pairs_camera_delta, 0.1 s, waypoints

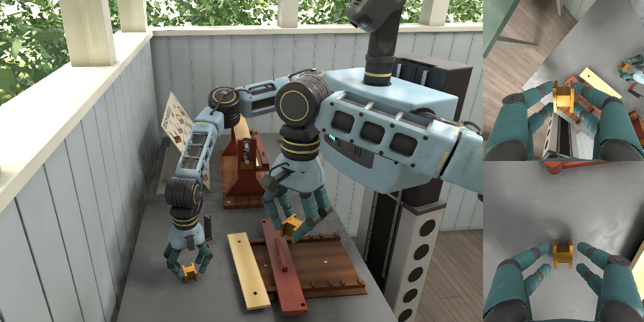R -134 271 974, 1 90 44, 94 -16 31, 39, tips 19 -28 131, 19 28 131, -19 28 131, -19 -28 131. L 92 108 657, 0 90 44, -75 -29 59, 23, tips 19 20 130, 19 -20 131, -19 -19 130, -19 20 130. Base. Camera 705, 0 -90 -44

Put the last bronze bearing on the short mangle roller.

R: position x=+1 y=+9 z=+5 rotation rx=+0.3 ry=-0.5 rz=-0.2 grip=-15 thumb thumb_x=+0 thumb_y=+7 thumb_z=+0 index index_x=+0 index_y=-9 index_z=+0 middle middle_x=+0 middle_y=-8 middle_z=+0 ring ring_x=+0 ring_y=+9 ring_z=+0 | L: position x=+1 y=+0 z=-1 grip=-15 thumb thumb_x=+0 thumb_y=-24 thumb_z=-11 index index_x=+0 index_y=+37 index_z=-22 middle middle_x=+0 middle_y=+36 middle_z=-21 ring ring_x=+0 ring_y=-36 ring_z=-20 | base forward=+0 left=+0 turn_left=+0.0
